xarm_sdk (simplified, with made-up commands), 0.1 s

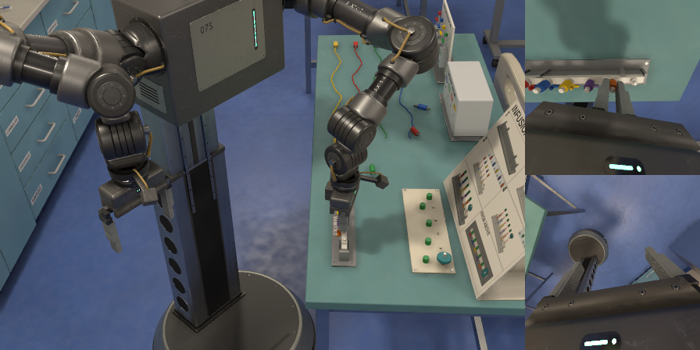R 334 -425 342, 0 0 -100, 0 -100 0, 110. L 422 62 70, 0 0 -100, 44 -90 0, 13. Camera 1141 -854 1138, -58 53 -62, 71 70 -6
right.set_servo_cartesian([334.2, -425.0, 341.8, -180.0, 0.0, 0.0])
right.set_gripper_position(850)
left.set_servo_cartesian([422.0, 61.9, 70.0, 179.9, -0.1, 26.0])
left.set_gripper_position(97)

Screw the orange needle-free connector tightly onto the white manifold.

right.set_servo_cartesian([333.9, -425.3, 341.8, -180.0, 0.0, 0.0])
left.set_servo_cartesian([421.1, 61.7, 69.9, 179.9, -0.1, -4.7])
left.set_gripper_position(0)
